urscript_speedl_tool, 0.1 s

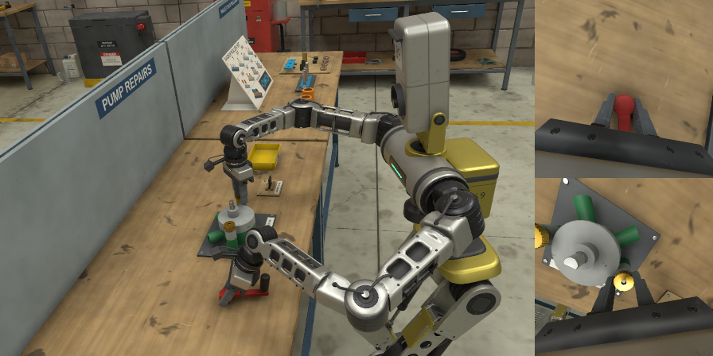R -144 778 1195, 0 100 0, -53 0 85, 31. L -177 858 856, -53 85 0, 4 3 100, 31. Base. Camera 1725, -4 51 86, 100 8 0

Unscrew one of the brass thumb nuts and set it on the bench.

speedl(in_tool([0.000, 0.000, 0.000, 0.00, 0.00, -2.07]), a=5) # right
rq_move(255) # right
speedl(in_tool([0.000, 0.000, 0.000, 0.00, 0.00, 0.00]), a=5) # left
rq_move(207) # left
set_base([0.000, 0.000, 0.00])
